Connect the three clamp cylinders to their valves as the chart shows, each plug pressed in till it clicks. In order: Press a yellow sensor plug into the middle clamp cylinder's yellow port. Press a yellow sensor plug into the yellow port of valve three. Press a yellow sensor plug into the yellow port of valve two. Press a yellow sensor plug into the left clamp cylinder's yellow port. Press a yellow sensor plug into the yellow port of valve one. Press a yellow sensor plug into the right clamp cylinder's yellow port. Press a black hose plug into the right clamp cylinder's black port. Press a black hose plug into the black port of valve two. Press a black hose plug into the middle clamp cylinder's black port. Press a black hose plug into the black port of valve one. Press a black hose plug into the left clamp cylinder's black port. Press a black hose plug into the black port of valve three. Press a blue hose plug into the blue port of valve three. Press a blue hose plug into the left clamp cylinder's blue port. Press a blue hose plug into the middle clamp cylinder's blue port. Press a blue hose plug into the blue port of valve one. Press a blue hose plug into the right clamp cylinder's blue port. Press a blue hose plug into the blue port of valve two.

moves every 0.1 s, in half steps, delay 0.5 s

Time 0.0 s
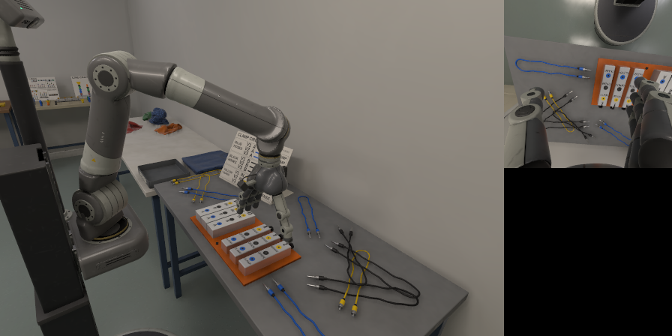C523 R517617432500600500440500580152t500408676i530590678m500590678r470590678e423519436

hold
R500496500
R500488500e500488500
R500478500e500476500
R500468500e500466500
R500460500e500462500
R500450500e498458500
R500450500e498458500
R500456500e500458500
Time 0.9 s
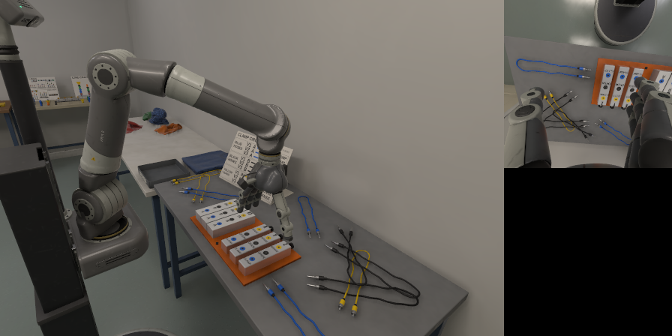C523 R517615432500600500440500580152t500408676i530590678m500590678r470590678e423518436

R500458500e500458500
R500456500e500458500
R498460500e500458500
R498460500e500458500
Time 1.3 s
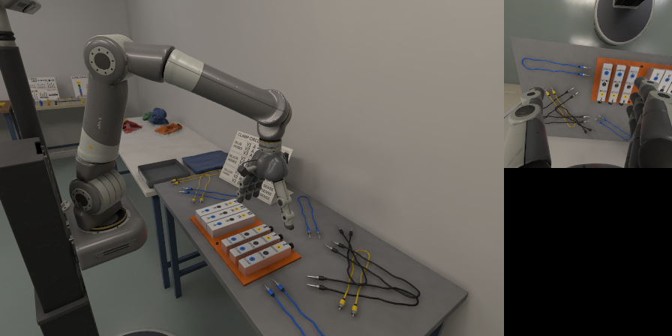C523 R517605432500600500440500580152t500408676i530590678m500590678r470590678e422510436

R500458500e500458500
R500458500e500458500
R500458500e500458500
R500458500e500458500
